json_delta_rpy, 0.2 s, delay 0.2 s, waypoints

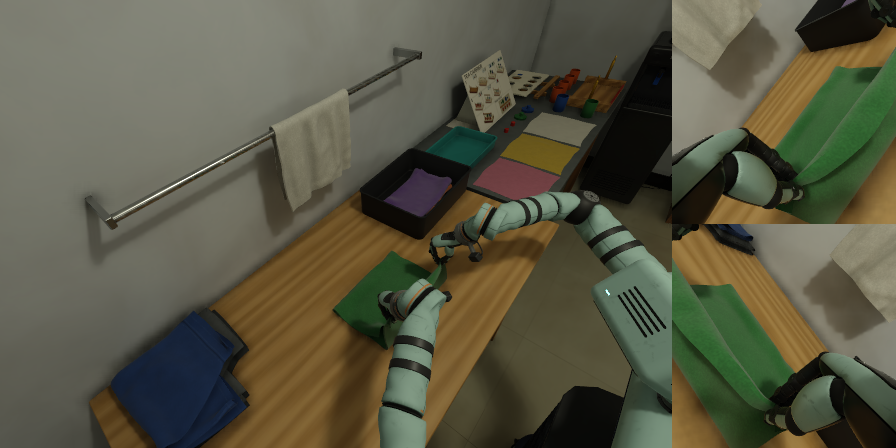R 633 -136 896, -3 0 -100, 99 17 -3, 1, tips 13 30 105, 18 43 106, 6 44 106. L 634 102 903, -3 0 -100, -98 18 3, 1, tips 13 -30 106, 17 -43 106, 6 -43 106. Base. Camera 388 485 1644, 53 -51 -68, -74 -66 -9

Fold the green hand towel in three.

{"right": {"position": {"x": 52.0, "y": 0.2, "z": -6.9}, "rotation": {"roll": 0.0, "pitch": -0.4, "yaw": 0.0}, "grip": 0.00, "thumb": {"thumb_x": 4.3, "thumb_y": 33.8, "thumb_z": -17.6}, "index": {"index_x": -2.6, "index_y": -21.4, "index_z": -11.8}, "middle": {"middle_x": -1.7, "middle_y": -11.3, "middle_z": -6.0}}, "left": {"position": {"x": 55.9, "y": 0.2, "z": -6.5}, "rotation": {"roll": 0.0, "pitch": -0.3, "yaw": 0.0}, "grip": 0.00, "thumb": {"thumb_x": 3.4, "thumb_y": -35.4, "thumb_z": -18.7}, "index": {"index_x": -1.5, "index_y": 19.5, "index_z": -10.0}, "middle": {"middle_x": -1.8, "middle_y": 9.9, "middle_z": -5.4}}, "base": {"forward": -0.4, "left": 0.8, "turn_left": 0.0}}
